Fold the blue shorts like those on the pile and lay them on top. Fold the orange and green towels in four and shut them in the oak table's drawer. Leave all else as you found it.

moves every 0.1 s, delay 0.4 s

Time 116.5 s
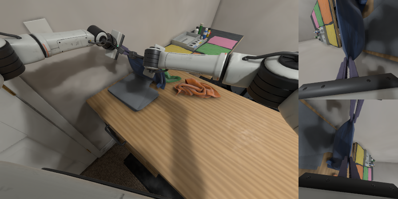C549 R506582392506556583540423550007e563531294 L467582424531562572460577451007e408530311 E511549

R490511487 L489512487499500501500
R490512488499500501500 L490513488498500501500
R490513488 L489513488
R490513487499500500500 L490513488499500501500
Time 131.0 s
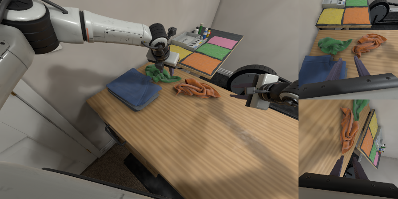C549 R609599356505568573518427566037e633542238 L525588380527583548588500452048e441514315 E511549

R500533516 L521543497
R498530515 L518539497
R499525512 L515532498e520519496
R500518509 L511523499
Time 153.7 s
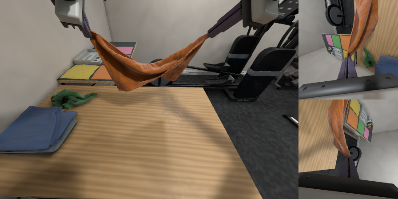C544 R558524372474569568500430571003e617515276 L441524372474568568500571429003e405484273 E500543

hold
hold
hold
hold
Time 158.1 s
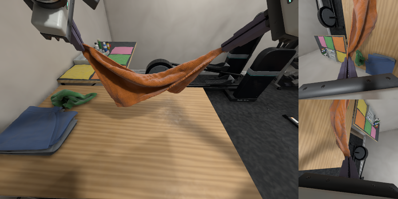C544 R563531347475576561501438578003e628519262 L441531349475575561499562422003e396483265 E500543

R502518472492500500500 L497518473492500500500
R502520473491499500500 L497519473492500500500
R502521474492500500500 L497520473492500500500
R502521475492500500500 L497522475491500500500
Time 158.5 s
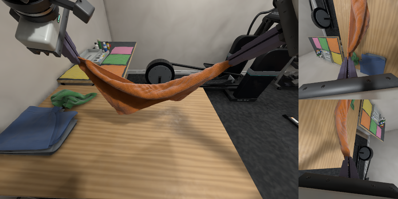C544 R565537335475580555502444583003e632522255 L440538338475580555498556417003e392484261 E500543

R501523477491500500500 L497524477491500501500
R501526481491500500500 L497526480491500501500e498503502
R501528490492500500500 L498528490491500500500e501503506
R501527501493500501500 L500528501492500500500
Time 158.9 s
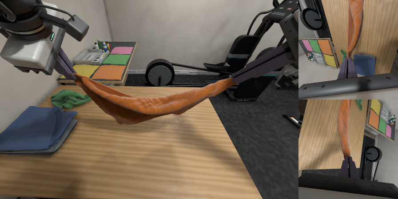C544 R566546323476586545502454589003e634525250 L439546326475586546498547412003e388487260 E500543

R500525513494500501500 L500525513494500500500
R500521521496500500500 L501521522496500500500
R501517525497500500500e495498515 L500517525
R501516526498500500500 L501516526498500500500
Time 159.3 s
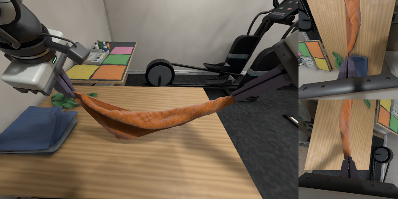C544 R566556317475590536502464593003e635527248 L438556320475590536498536407003e388488261 E500543

R501516527498500500500 L501515526498500500500
R501517526498500500500 L500517526498500500500
R501518525499500500500 L500518525
R501519524499500499500 L500519524499500500500
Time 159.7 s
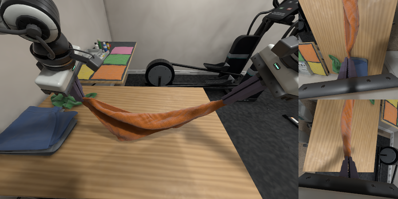C544 R566566324474592529502471596003e633527253 L438566327474592529498529404003e392491269 E500543

R501521523 L501521523
R500522522 L501522522e511508514
R501523521 L501522521
R501523520 L501522521
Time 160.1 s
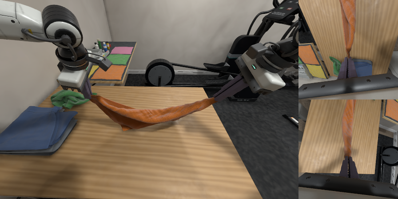C544 R567573336474593526502474597003e630528261 L438573338474593526498526404003e396495277 E500543

R500523521 L500524520
R500523521 L500524520
R501523520 L501523520
R501523520 L501523521
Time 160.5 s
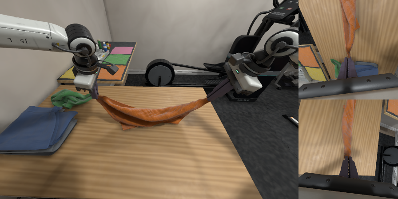C544 R567583345475594525502475597003e626530268 L438583348474593525498526403003e401499284 E500543

R501523521 L500523521
R501523521e490504512 L500523520
R500523521e489504512 L501523521
R500522521e488509512 L501523521
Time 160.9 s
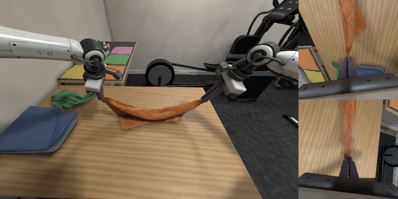C544 R567593354475594525502475597003e623534273 L438593357474593525498526403003e405506290 E500543

R501523521e485512515 L501523521
R501522522e484511514 L501522521
R500523521e483510514 L500522522
R500523521 L500522521
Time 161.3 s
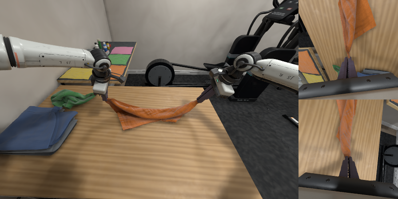C544 R567604365475594525502475597003e616537281 L438604368474593525498526403003e412516297 E500543

R501519519 L501519518
R501515515 L501516515
R500511510 L501511511
R500508507 L500507507
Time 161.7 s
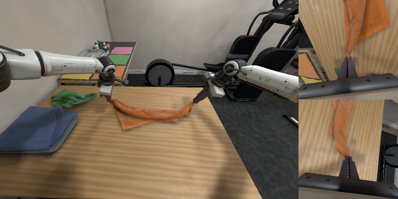C544 R567615374475594525502475597003e608543288 L439615377474593525498525403003e420526301 E500543

R500503504 L500503504
hold
hold
hold
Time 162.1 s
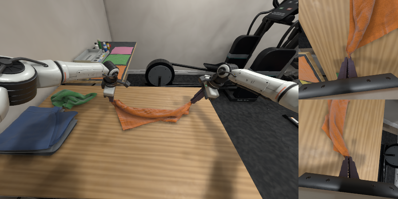C544 R568621379475594525502475597003e603545291 L439621382474593525498526403003e425531302 E500543

hold
hold
E500507
E500527
E500549
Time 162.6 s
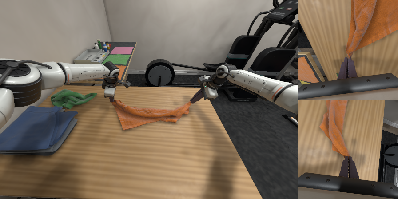C544 R568622380475593525502474597003e602546291 L439621383474593526498526403003e425532303 E500543

E500558
E500545
hold
hold
hold
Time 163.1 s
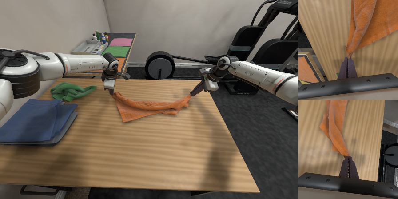C549 R568620382475593525502474597003e602544293 L439620385474593526498526403003e425531304 E500548

hold
hold
hold
L500501500500500500518
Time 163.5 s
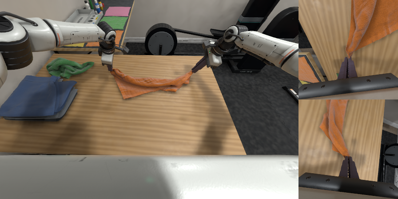C558 R568617384475593525502474597003e603542295 L439617387474593526498526403003e425528307 E500557

hold
L500500499
hold
L500500500500500500521
hold
L500500500
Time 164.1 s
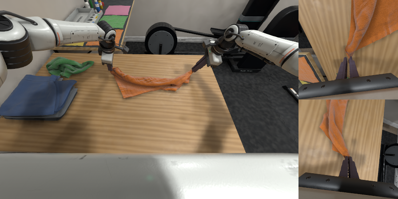C558 R568617384475593525502474597003e603542295 L439618387474593526498526404019e425528307 E500557

hold
hold
L497495501
L493489501
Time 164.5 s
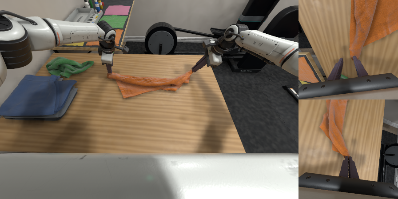C558 R568617384475593525502474597003e602542295 L439617387474593526498526403042e425528307 E500557

L488482500
L487477499499500499500
L495482492497496496500
L507491483494492492500
L516497472493491491500
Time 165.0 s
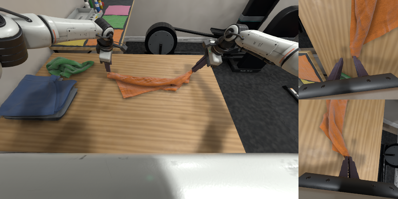C558 R568617384475593525502474597003e602542295 L436613387474593526498526404042e423525306 E500557

L521498466493492492500
L523498463494492492500
L524499462494492492500e487489494
L525499464494493493500
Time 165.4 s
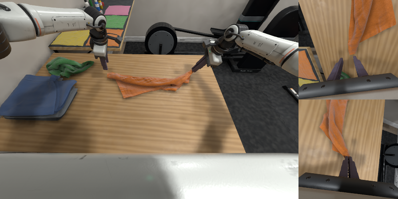C558 R568618384475593525502474597003e602542295 L438608380482597517509519402042e418522304 E500557

L525500464494493493500
L526502465494493493500
L526504467495494494500
L526513472497497496500
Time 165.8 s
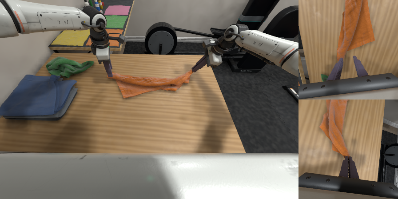C558 R568617384475593525502474597003e603542295 L447607366490599509521511403042e413518302 E500557

L523522477498499498500
L518526482
L514524488
L510518492
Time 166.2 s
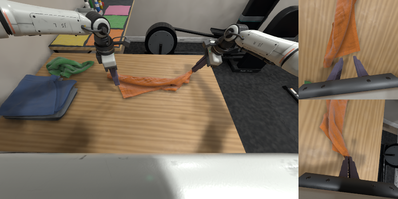C558 R568617384475593525502474597003e603542295 L458609352499600501530502405042e409516300 E500557

L507513495
L504507497
hold
L500500500
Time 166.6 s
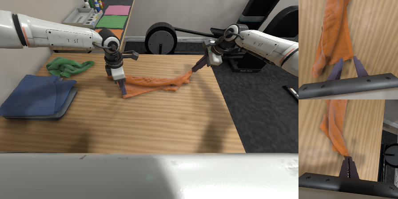C558 R568617384475593525502474597003e602542295 L466619345500600500530500405042e412520302 E500557

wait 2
L500502500e502496500
L500504499e501499500
L500506499e500502500
L499509498
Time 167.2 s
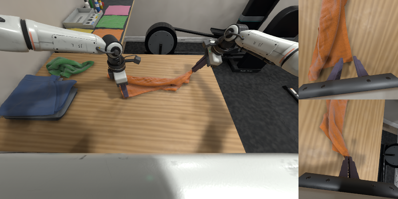C558 R568617384475593525502474597003e603542295 L467622344500600500530500405042e413522303 E500557

L499510498
L499510498
L499510498
L499510498
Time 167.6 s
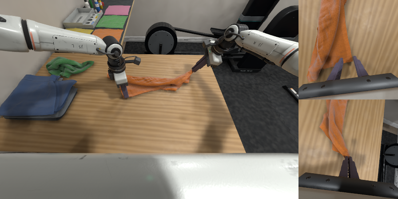C558 R568617384475593525502474597003e603542295 L467623343500600500530500405042e414522303 E500557

L500509499
L500506499
L500505499
L500505499500500500494
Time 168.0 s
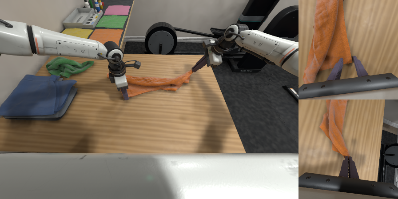C558 R568617384475593525502474597003e603542295 L466628342500600500530500405042e414525303 E500557

hold
L499504500499500500488
L499504501
L499504502499500500483
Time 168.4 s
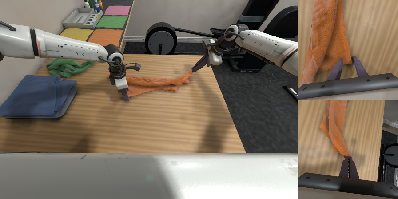C558 R568617384475593525502474597003e602542295 L466629343500600501530501405042e414525303 E500557

hold
L500504499498500499490
L500504500498500499490
L499504500499500500496
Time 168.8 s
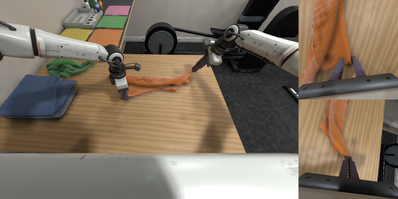C558 R568617384475593525502474597003e602542295 L466629343499600501531502405030e414525303 E500557

hold
L499504501499500500493
L499504502
L499504501
